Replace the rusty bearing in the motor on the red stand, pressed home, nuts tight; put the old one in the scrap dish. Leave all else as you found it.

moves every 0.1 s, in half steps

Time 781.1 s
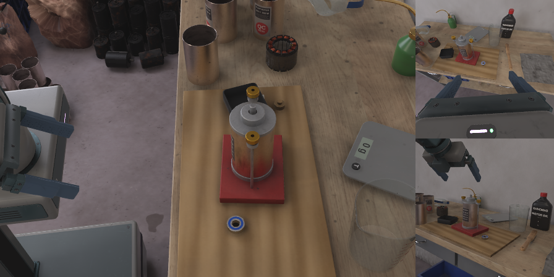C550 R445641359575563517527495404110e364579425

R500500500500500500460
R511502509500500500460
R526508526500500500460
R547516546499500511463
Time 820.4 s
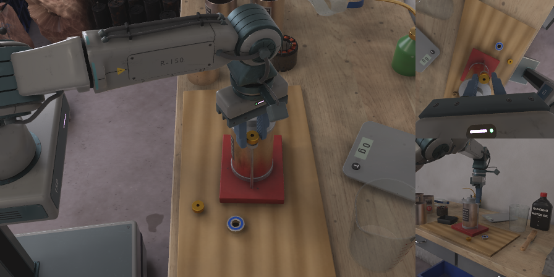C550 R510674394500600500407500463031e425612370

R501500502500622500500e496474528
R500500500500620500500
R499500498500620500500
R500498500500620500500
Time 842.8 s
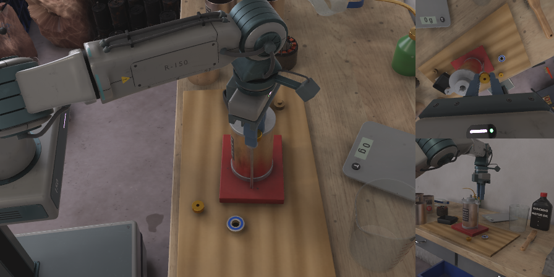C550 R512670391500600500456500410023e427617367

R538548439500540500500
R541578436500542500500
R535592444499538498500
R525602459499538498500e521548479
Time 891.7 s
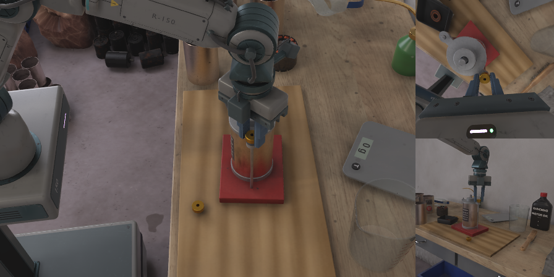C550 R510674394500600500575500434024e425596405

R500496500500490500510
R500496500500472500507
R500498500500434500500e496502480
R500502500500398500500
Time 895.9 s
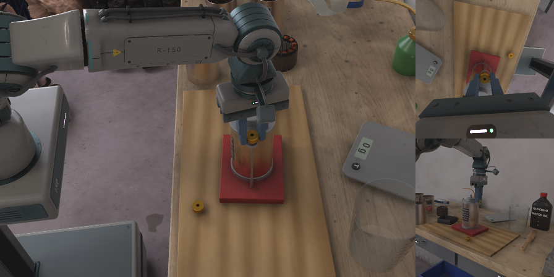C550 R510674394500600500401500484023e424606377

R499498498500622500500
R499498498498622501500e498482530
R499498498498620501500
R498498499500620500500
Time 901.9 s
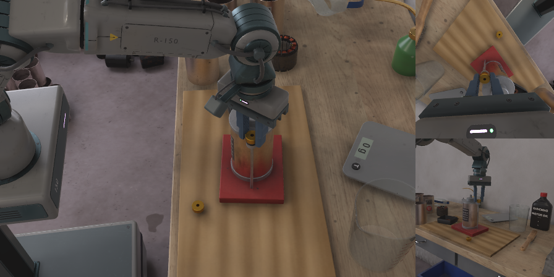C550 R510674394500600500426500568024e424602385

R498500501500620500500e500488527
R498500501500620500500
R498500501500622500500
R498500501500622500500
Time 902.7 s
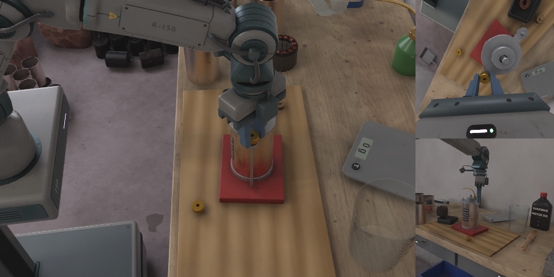C550 R510674394500600500582500557024e424597397

R500498500500620500500
R500498500502620499500
R500498500500620500500
R500498500500620500500e501496518
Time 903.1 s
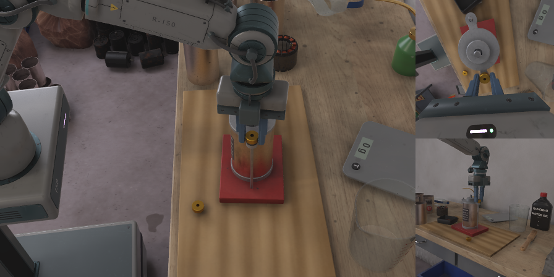C550 R510674394500600500596500472024e425596403

R500498500500614500500
R500498500500572500500
R500498500500526500500
hold
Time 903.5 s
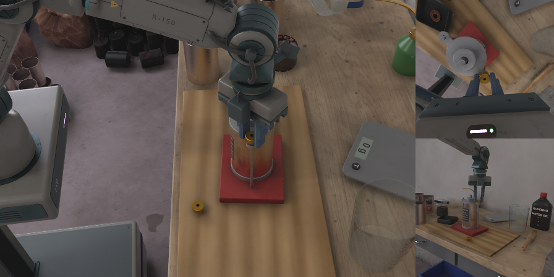C550 R510674394500600500575500434024e425596405

hold
R500498500500488500510
R500498500500470500507
R500498500500434500500
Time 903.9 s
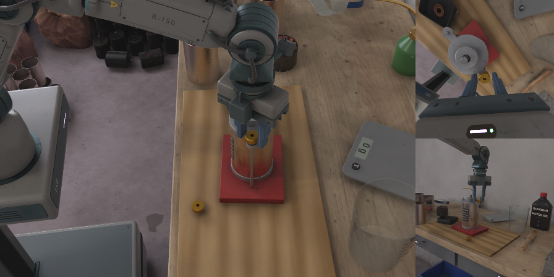C550 R510674394500600500585500447034e425596404

R500500500500400500500
R500502500500382500500e496504474
R498502501500378500500
R498500501500380500500
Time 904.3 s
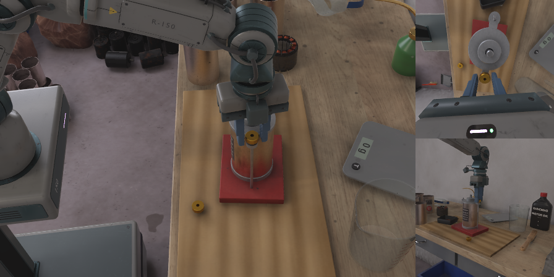C550 R510674394500600500595500530031e424596400

R501500502500380500500
R500500500500378500500e498508471
R499500498500378500500
R499500498500380500500
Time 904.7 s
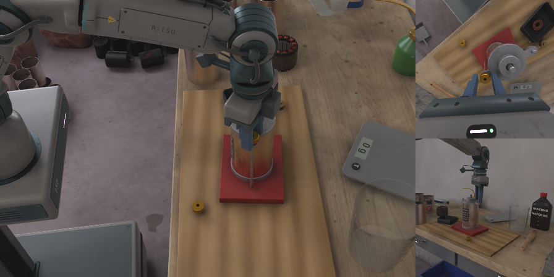C550 R510674394500600500536500593031e424598394

R501500502500380500500e500510471
R501500502500380500500
R499500498500378500500
R500500500498378501500e501514468
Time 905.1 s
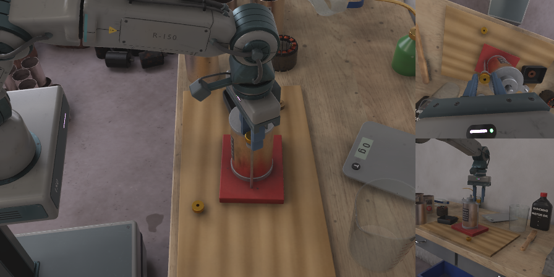C550 R510674394500600500450500586031e423600388

R500500500498380501500
R500502500500380500500
R500500500500380500500
R500500500500378500500e502522466
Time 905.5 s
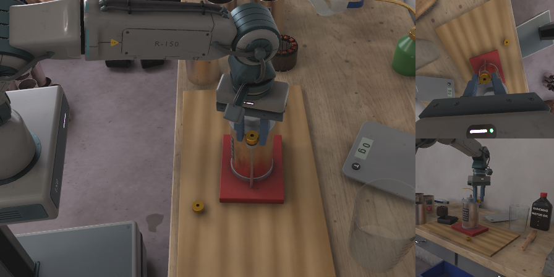C550 R510674394500600500401500515031e424603382

R500500500500378500500
R500502500500380500500
R499500502500380500500
R498500501500380500500e506528465
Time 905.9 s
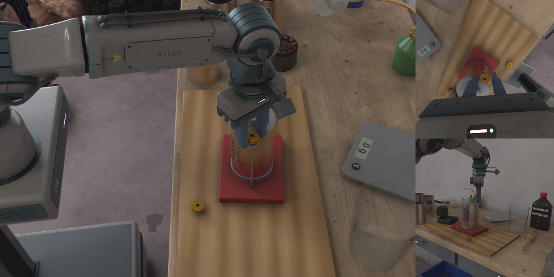C550 R510674395500600500426500432031e424608375

R499500498500386500500
R499502498500428500500
R501500502
R501498502500496500500
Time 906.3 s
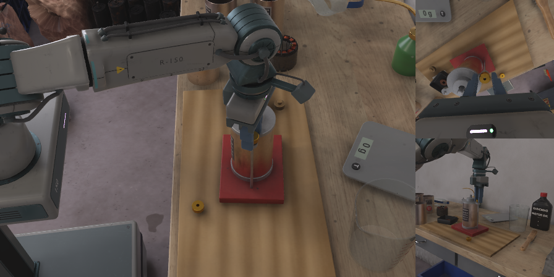C550 R510674394500600500462500408031e425612371

hold
hold
R500500500500512500488
R500500500500530500500
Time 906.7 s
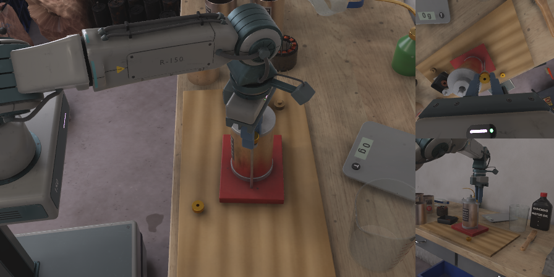C550 R510674394500600500456500410023e425612371

R500500500500564500500
R500500500500594500500
R500500500500610500493e497480526
R500500500500612500504
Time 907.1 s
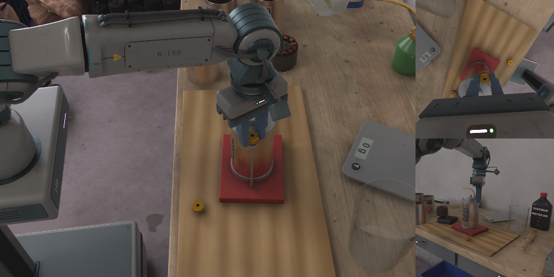C550 R510674394500600500409500459023e424608376

R500500500500612500500
R500500500500612500500
R500500500500614500500e498482528
R500500500500614500500
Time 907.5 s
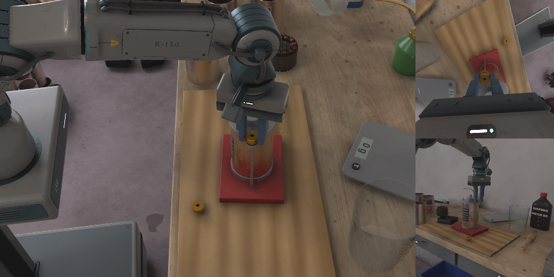C550 R510674394500600500408500540023e424603382

R498500501500612500500
R498500501500612500500
R498500501500612500500
R498500501500612500500e501490523
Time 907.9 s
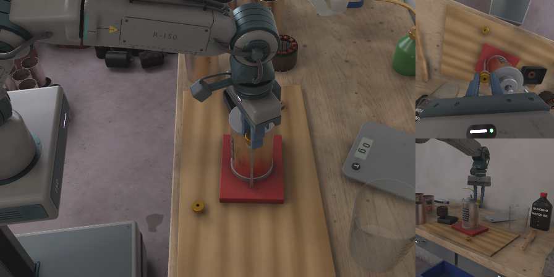C550 R511674394500600500468500595023e423600389

R498500501500612500500
R498500501500612500500
R498500501500614500500
R498500501500614500500
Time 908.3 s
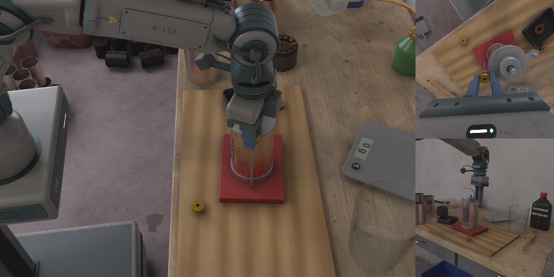C550 R511674394500600500549500587023e424598394

R498500501500612500500
R498498501500612500500e501496518
R498498501500612500500
R499498502500612500500
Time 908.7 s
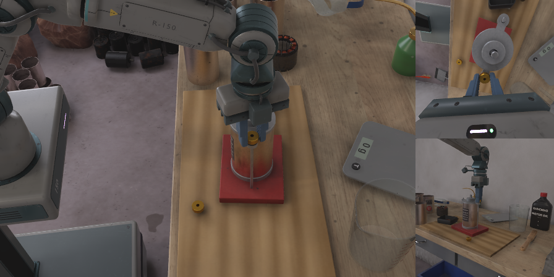C550 R510674394500600500597500523023e424597399

R499498502500612500500
R501498502500612500500
R501498502500614500500
R501498502499614498500e501496516
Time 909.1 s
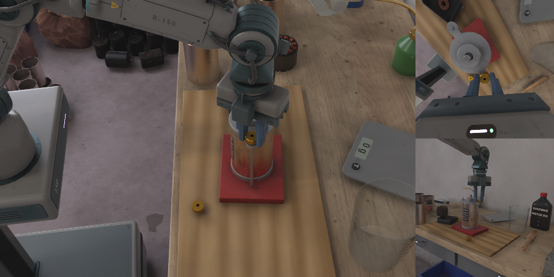C550 R510674394500600500582500443023e425596404

R501498502499612498500
R501498502499604498500
R501498502499566498500
R502498499499526498500
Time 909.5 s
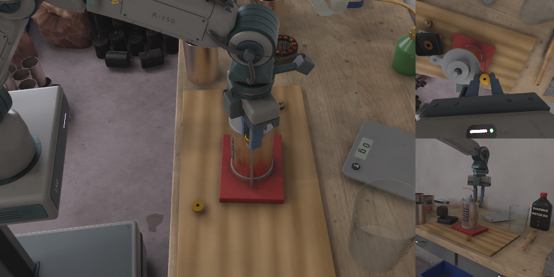C550 R510674394500600500535500406023e426596408

hold
hold
R502498499500500500511
hold
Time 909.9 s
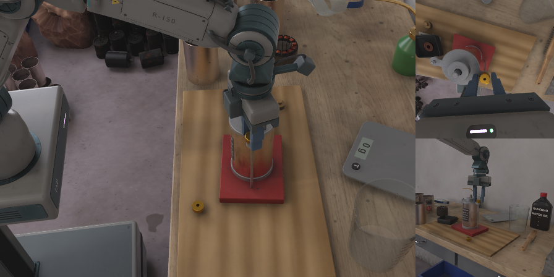C550 R510674394500600500534500406034e426596408

R501500502
hold
hold
R499498498
R499494498500498500500
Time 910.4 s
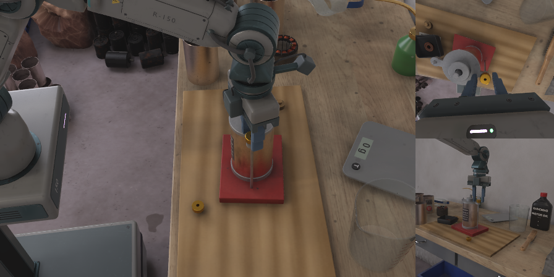C550 R510674394500600500534500406034e426596408

R495478497500488500500
R486466496500470500500
R467470489500438500500
R449486482500408500500
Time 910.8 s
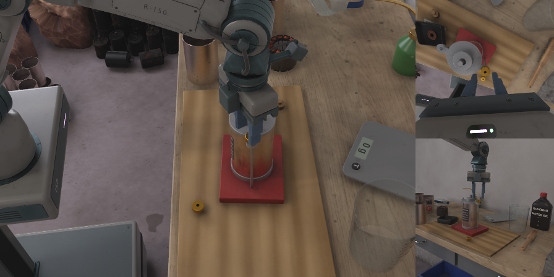C550 R507669393500600500556500417034e422593407

R437498477500392500500
R431508477500386500500
R432524476500386500500
R439540478500386500500e457484482
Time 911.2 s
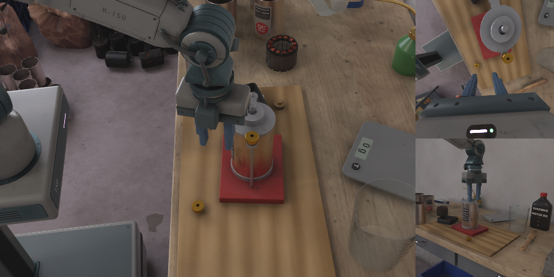C550 R493671388501600500599499484034e410588405

R454552485501384502500e474494476
R467560489501384502500
R479562494500384500500
R484560494500386500500
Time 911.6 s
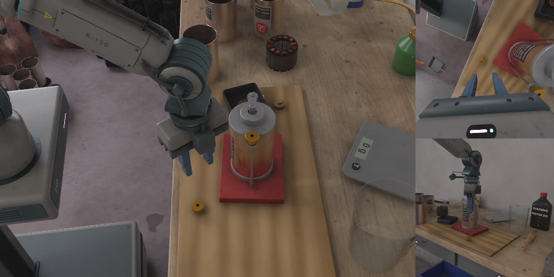C550 R485683385500600500576500564034e406587400

R488562495498386501500
R493568498498386501500e517518459
R498576499500386500500
R498576499500390500500
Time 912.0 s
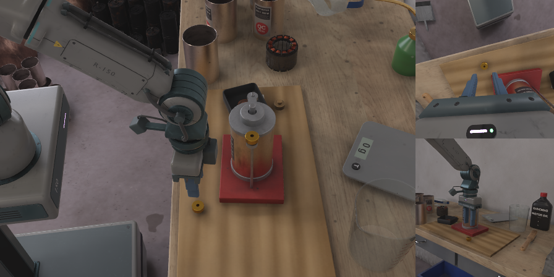C550 R484698385500600500502500600034e410591392

R498564501500412500500
R501544502500438500500
R500522500500466500500
R500506500
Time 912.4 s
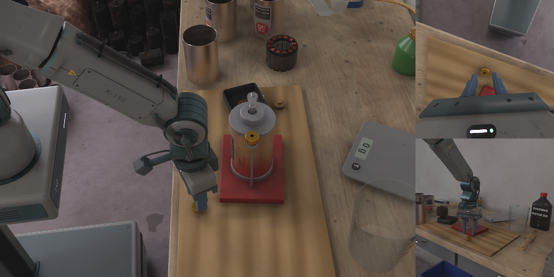C550 R483708385500600500455500589034e413595386

hold
R500500500
R500504500
R500516500
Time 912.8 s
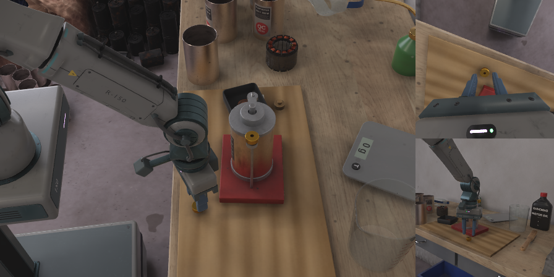C550 R483708385500600500454500589034e414595385

R498530501
R500534500
R500528500
R500516500
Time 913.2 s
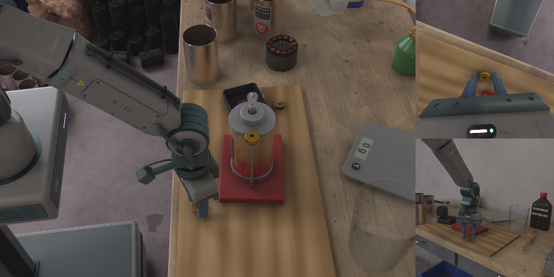C550 R483714385500600500454500589034e417598384

R498506501
hold
hold
R502500499500500500484
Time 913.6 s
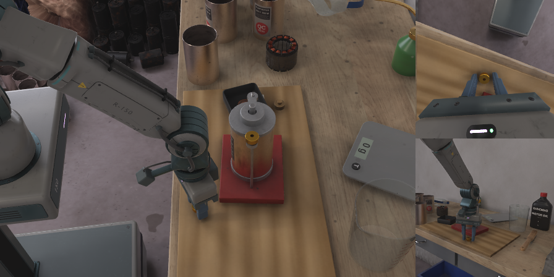C550 R483715385500600500455500589034e417598384

hold
R500500500
hold
hold
R500500500500500500493
R500500500500500500504
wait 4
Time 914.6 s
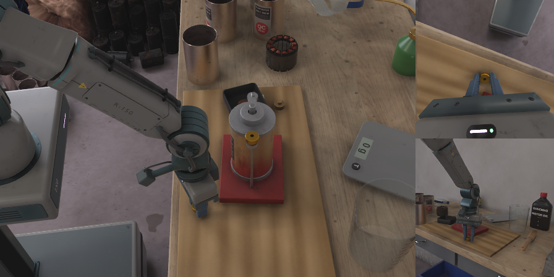C550 R483715385500600500455500589023e417598384

R500476500500488500500
R500448500500472500500
R501416502500446500500e456478500
R504396505500422500500e449476498
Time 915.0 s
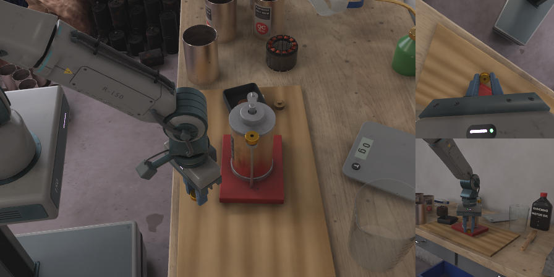C550 R484702385500600500431500572023e412595384

R510386512500406500500e454480501
R518388524500398500500
R530398539501394502500
R541408553501394502500
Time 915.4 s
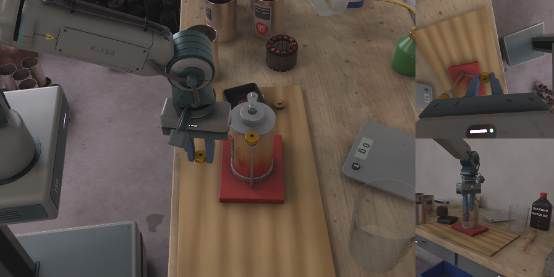C550 R488679391500600500400500505023e405592385

R552424568500398500500
R559438580500402500500
R565456587500402500500
R568470588500400500500e580546495
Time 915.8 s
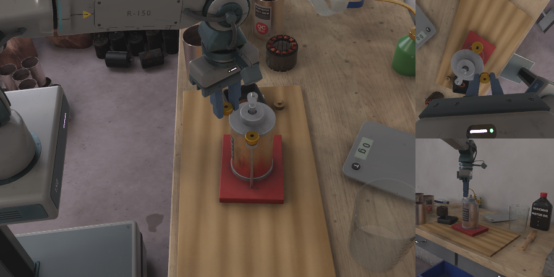C550 R501667409500600500423499436023e415597384

R564484583500402500500e581552499
R555498573502406499500
R539518553502426499500
R522530531500450500500
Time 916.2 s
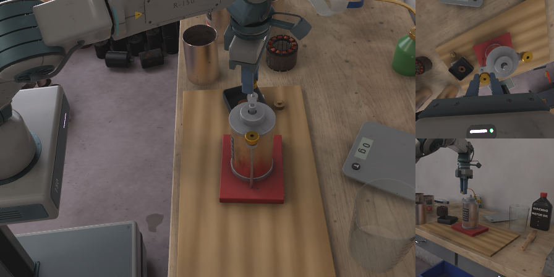C550 R511668422499600500474500403023e430607385

R510522512499474498500
hold
hold
hold
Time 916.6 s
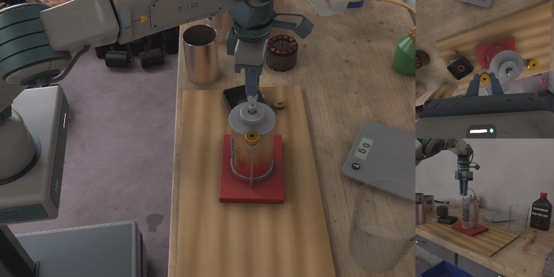C550 R512669423500600500481500402023e432609385

R498508501
R498516501
R500518500
R500516500
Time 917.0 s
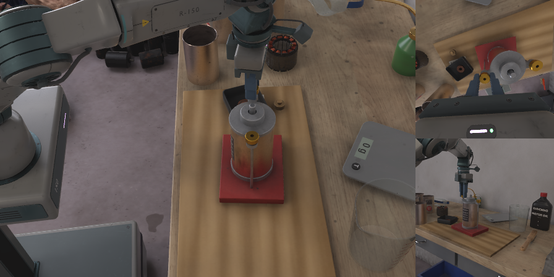C550 R512673423500600500481500402023e432609384

R500510500
hold
hold
R500504500500512500500
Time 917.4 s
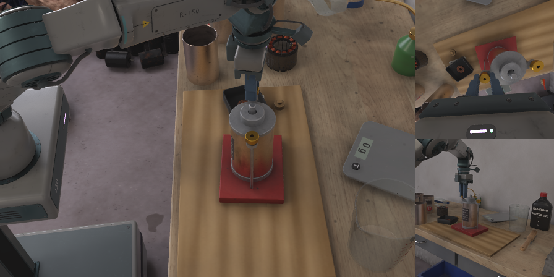C550 R512673423500600500480500402023e432609384

R500504500500528500500
R500504500500566500500
R500504500500602500500
R500504500500618500500e491480526
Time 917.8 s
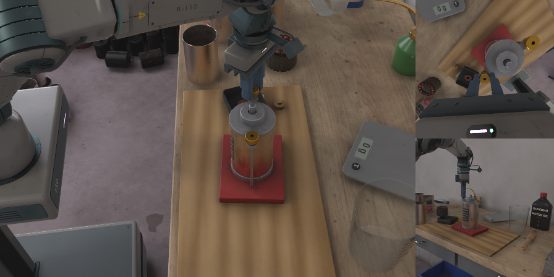C550 R512673423500600500431500427023e431606388

R500504500500622500500
R500504500500622500500
R499504498500622500500
R499504498500624500500
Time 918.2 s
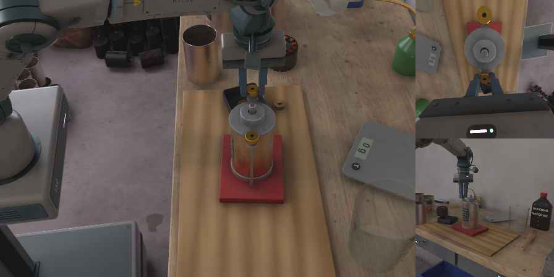C550 R512673423500600500400500508023e429602394

R499504498500624500500
R499504498500622500500e495488526
R499504498500622500500
R500504500500624500500
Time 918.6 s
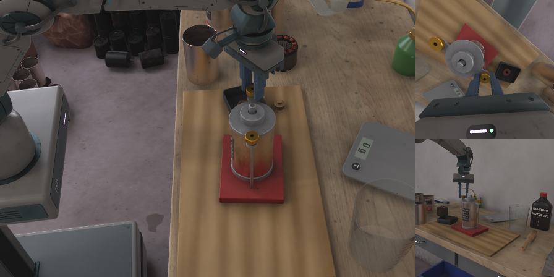C550 R512673423500600500444500583023e428599401

R498504501500624500500
R498504501500622500500
R498504501500622500500e498494521
R498504501500622500500
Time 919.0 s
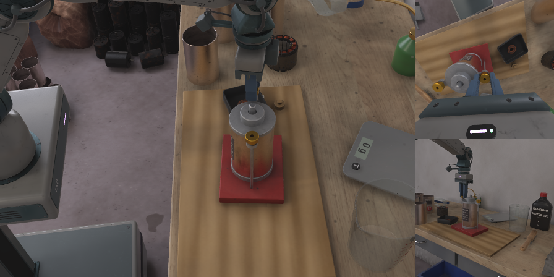C550 R512673423500600500530500595023e427597406

R498504501500622500500
R498504501500622500500
R500504500500624500500
R500504500500624500500
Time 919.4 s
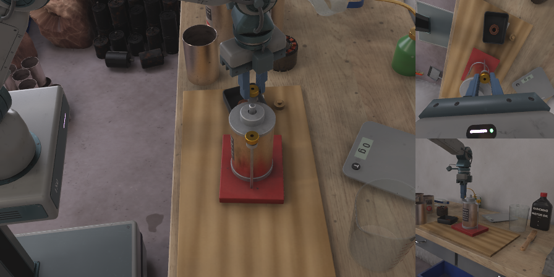C550 R512673423500600500593500536023e426596412

R500504500500622500500
R500502500500622500500
R500502500500614500500e498498515
R500502500500574500500
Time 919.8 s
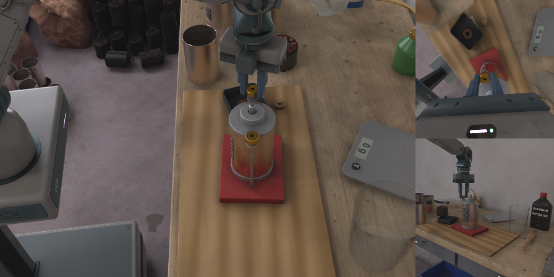C550 R512673423500600500590500456023e426595417

hold
hold
hold
R500502500500490500510
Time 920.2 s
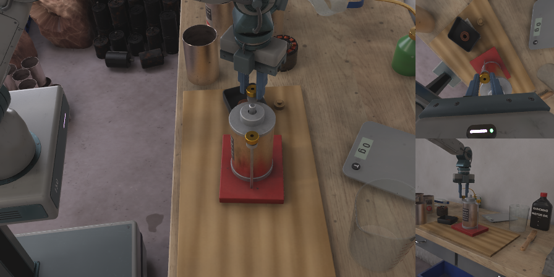C550 R512673423500600500588500452023e426595417

R500502500500472500508
R500502500500434500500
R500500500500398500500
R500500500500382500500
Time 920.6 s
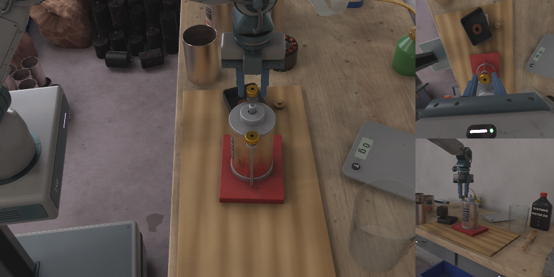C550 R512674423500600499600500506031e426595415

R500500500500380500500
R500500500500378500500
R500500500501378502500e504506470
R500500500501378502500
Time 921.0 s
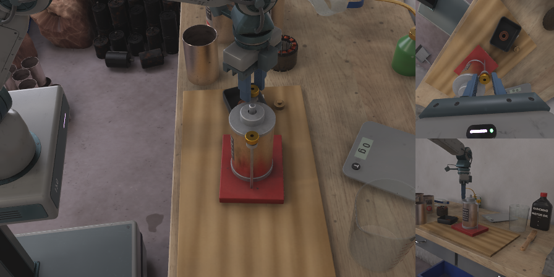C550 R512674423500600500558500582031e427596410

R499500498500380500500
R498498501500380500500
R498498501500380500500
R502500499500378500500e505512467
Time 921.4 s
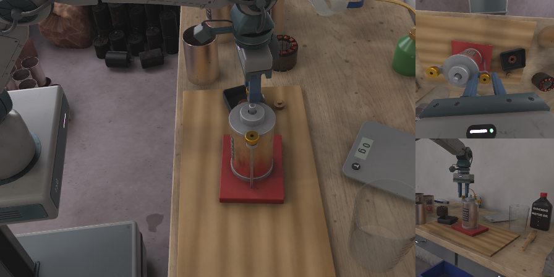C550 R512673423500600500473500596031e427597405

R500502500500378500500
R500500500500380500500
R498500501500380500500
R500500500500378500500
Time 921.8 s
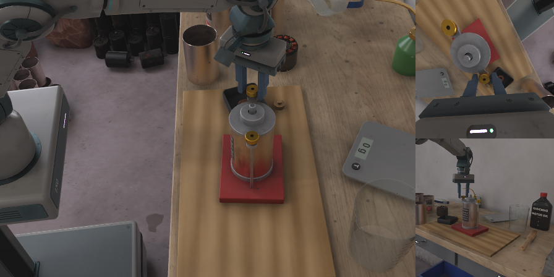C550 R511673423500600500408500539031e428600398

R500500500500378500500e511518466
R500500500498380501500
R500500500500380500500
R500500500500380500500
